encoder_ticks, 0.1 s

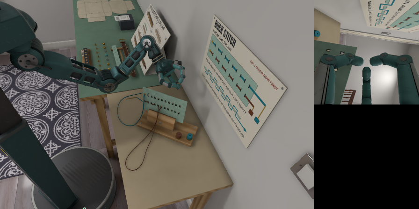R joints 30 44 91 -42 -105 72, 428 -451 265, -38 -92 -12, -40 5 92, 16, tips 0 -17 136, 14 8 137, -14 8 136. Torso joints 581. Base. Camera -194 -753 889, 56 37 -74, 59 -81 4
2390,2551,3088,1567,857,2862,16,0,-17,136,14,8,137,-14,8,136,581,0,0,2048

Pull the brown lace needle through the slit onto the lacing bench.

2348,2565,2949,1541,880,3140,17,0,-16,136,14,8,136,-14,8,136,581,0,0,2048
